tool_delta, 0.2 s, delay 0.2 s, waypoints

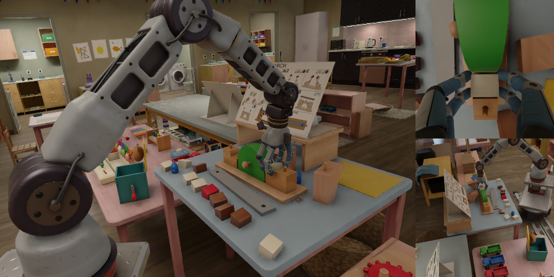R 189 391 831, -7 99 10, 85 0 53, 43, tips 18 -29 146, 18 30 146, -18 30 146, -18 -30 146. Base. Camera 472, -3 31 95, 100 9 0

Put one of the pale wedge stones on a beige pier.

R499500501500501500504t500498500i500501500m500502500r500498500 B500500500
